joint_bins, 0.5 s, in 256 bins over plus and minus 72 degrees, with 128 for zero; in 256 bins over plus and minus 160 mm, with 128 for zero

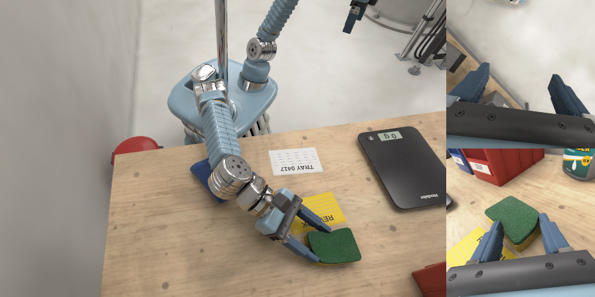R joints 25 27 -20 43 53 55 116, 656 -588 930, 93 7 -35, 7 -100 0, 57. L joints -23 11 2 63 -20 113 18, 424 202 948, 0 0 -100, 0 100 0, 94. Torso joints 252. Camera 593 -801 1477, -35 44 -83, 80 60 -3

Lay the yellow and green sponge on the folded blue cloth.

128 125 127 128 127 131 130 154 128 128 128 128 128 128 128 255 128
